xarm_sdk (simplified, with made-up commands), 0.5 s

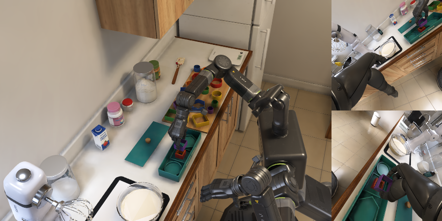R 480 -41 95, -1 -1 -100, 36 93 -1, 29, tips 15 17 124, 15 76 125, 6 45 62, -10 42 56, -22 42 51. L 303 375 283, 0 0 -100, -94 34 0, 96, tips 15 12 123, 21 -106 124, 4 -106 125, -13 -107 122, -28 -104 102. Base. Camera 372 1023 1331, 11 -72 -69, -99 -10 -6
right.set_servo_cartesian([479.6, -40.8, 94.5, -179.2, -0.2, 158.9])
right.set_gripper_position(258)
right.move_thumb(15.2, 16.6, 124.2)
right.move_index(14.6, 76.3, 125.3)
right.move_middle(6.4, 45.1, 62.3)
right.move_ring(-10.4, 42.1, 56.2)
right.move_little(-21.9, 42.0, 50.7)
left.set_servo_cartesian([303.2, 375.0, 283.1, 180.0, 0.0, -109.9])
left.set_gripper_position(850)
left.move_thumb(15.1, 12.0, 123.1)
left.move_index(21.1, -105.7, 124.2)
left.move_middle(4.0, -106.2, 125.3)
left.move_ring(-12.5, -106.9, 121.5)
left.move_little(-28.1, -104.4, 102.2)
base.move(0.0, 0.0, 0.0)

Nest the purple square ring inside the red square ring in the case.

right.set_servo_cartesian([484.6, -30.2, 80.9, -180.0, 0.0, 160.3])
right.set_gripper_position(120)
right.move_thumb(16.0, 31.2, 122.1)
right.move_index(16.2, 61.9, 123.1)
right.move_middle(6.3, 45.1, 62.2)
right.move_ring(-10.6, 42.3, 56.1)
right.move_little(-21.1, 41.2, 51.1)
left.set_servo_cartesian([302.8, 373.7, 283.5, 180.0, 0.0, -109.9])
